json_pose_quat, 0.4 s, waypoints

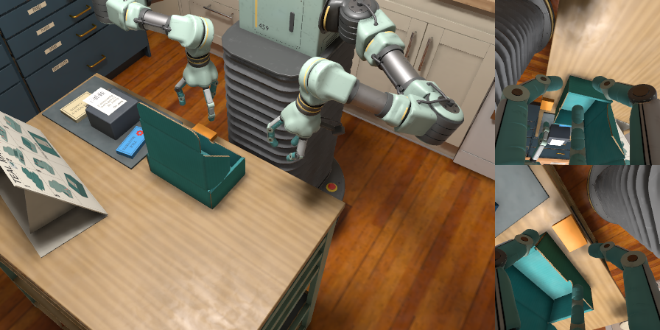R 358 -78 124, 0 0 -100, -48 87 0, 82, tips 0 -61 146, 21 12 146, -53 31 146. L 409 237 182, 9 -24 -97, 65 75 -13, 44, tips 0 30 146, 26 -15 147, -26 -15 146. Base. Camera 1082 609 1031, -51 -38 -77, -58 81 -1
{"right": {"position": [0.358, -0.078, 0.124], "rotation": [0.001, -0.250, 0.968, -0.001], "gripper": 0.082, "thumb": [0.000, -0.061, 0.146], "index": [0.021, 0.012, 0.146], "middle": [-0.053, 0.031, 0.146]}, "left": {"position": [0.409, 0.237, 0.182], "rotation": [0.084, 0.338, 0.932, -0.100], "gripper": 0.044, "thumb": [0.000, 0.030, 0.146], "index": [0.026, -0.015, 0.147], "middle": [-0.026, -0.015, 0.146]}, "base": [0.000, 0.000, 0.000]}

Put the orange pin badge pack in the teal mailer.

{"right": {"position": [0.360, -0.078, 0.015], "rotation": [0.001, -0.246, 0.969, -0.001], "thumb": [0.000, -0.061, 0.147], "index": [0.021, 0.012, 0.147]}, "left": {"gripper": 0.046, "index": [0.027, -0.015, 0.147]}}
